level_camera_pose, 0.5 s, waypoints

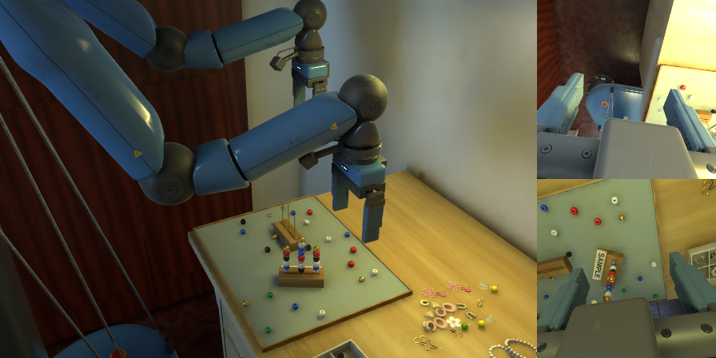R 136 527 741, 0 100 0, 37 0 -93, 94. L 82 497 1155, 0 100 0, 37 0 -93, 94. Base. Camera 695, -1 51 86, 100 3 0
R534632435500600500537500407094 L521624539500600500537500407094 B500500500

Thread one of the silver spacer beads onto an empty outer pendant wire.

R531633448500600500566500425054 L518625544
